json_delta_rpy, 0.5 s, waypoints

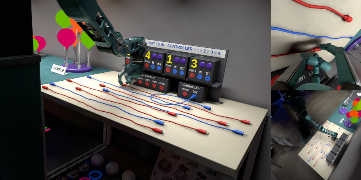R 633 154 17, 16 55 -82, 24 78 58, 32, tips 0 30 106, 19 11 153, -19 11 153. Base. Camera -373 -567 367, 80 52 -29, 56 -82 8

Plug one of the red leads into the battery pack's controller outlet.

{"arm": {"position": {"x": 0.1, "y": 0.0, "z": -7.1}, "rotation": {"roll": 0.0, "pitch": -0.1, "yaw": 0.0}, "grip": 0.20, "thumb": {"thumb_x": 0.0, "thumb_y": -0.2, "thumb_z": -0.2}, "index": {"index_x": -4.0, "index_y": -2.4, "index_z": 0.0}, "middle": {"middle_x": 4.5, "middle_y": -2.5, "middle_z": 0.0}}}
